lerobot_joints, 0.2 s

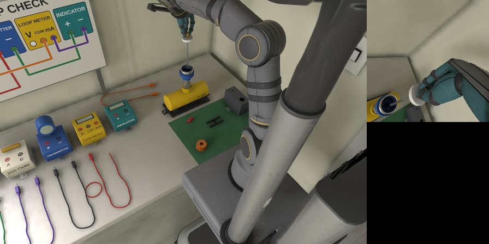R joints 19 20 31 78 -49 77 77, 541 -57 358, -2 -5 -100, 50 -87 3, 3, tips 13 30 104, 18 43 105, 4 47 106. Torso joints 579. Base. Camera -177 400 882, 54 -34 -77, -52 -85 0
{"j1.pos": 18.9, "j2.pos": 19.9, "j3.pos": 31.4, "j4.pos": 77.8, "j5.pos": -48.6, "j6.pos": 77.0, "j7.pos": 77.4, "grip.pos": 4, "thumb_x.pos": 13.3, "thumb_y.pos": 29.5, "thumb_z.pos": 104.5, "index_x.pos": 18.1, "index_y.pos": 42.8, "index_z.pos": 105.0, "middle_x.pos": 3.7, "middle_y.pos": 47.3, "middle_z.pos": 105.6, "t1.pos": 578.6, "forward.pos": 0.0, "left.pos": 0.0, "turn_left.pos": 0.0}

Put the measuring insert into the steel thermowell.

{"j1.pos": 19.0, "j2.pos": 19.9, "j3.pos": 31.1, "j4.pos": 79.4, "j5.pos": -48.7, "j6.pos": 75.7, "j7.pos": 78.5, "grip.pos": 0, "thumb_x.pos": 13.1, "thumb_y.pos": 36.9, "thumb_z.pos": 102.4, "index_x.pos": 17.9, "index_y.pos": 41.5, "index_z.pos": 104.6, "middle_x.pos": 3.5, "middle_y.pos": 41.6, "middle_z.pos": 102.9, "t1.pos": 578.6, "forward.pos": 0.1, "left.pos": -0.1, "turn_left.pos": 0.0}
